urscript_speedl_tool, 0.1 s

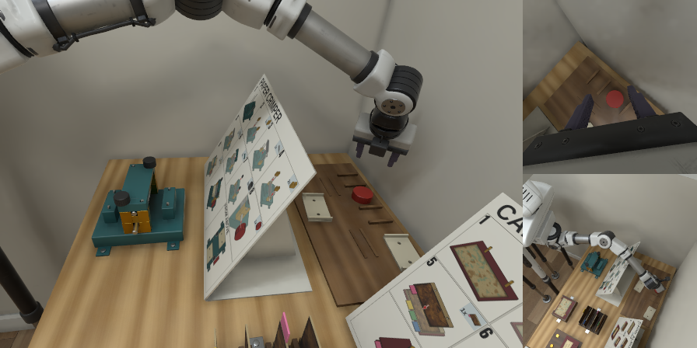R 293 348 605, 22 85 47, 90 1 -44, 62. Base. Camera 480, 4 57 82, 100 -7 0

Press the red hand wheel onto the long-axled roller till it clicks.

speedl(in_tool([-0.058, 0.001, 0.095, 0.00, 0.00, 0.00]), a=5)
rq_move(112)
set_base([0.000, 0.000, 0.00])
